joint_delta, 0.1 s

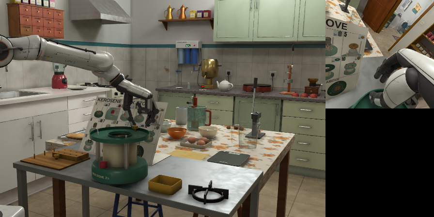R joints 39 8 93 -46 52 36, 521 -459 204, 4 -10 -99, 30 -95 11, 39, tips 24 34 177, 34 94 178, 9 94 178, -14 58 90, -30 55 83. Torso joints 359. Base. Camera -887 -675 483, 98 9 -15, 9 -100 1

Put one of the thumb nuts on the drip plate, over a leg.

R497510481499507497495t498505500i500500500m500500500r500500503l501500500 B500500500
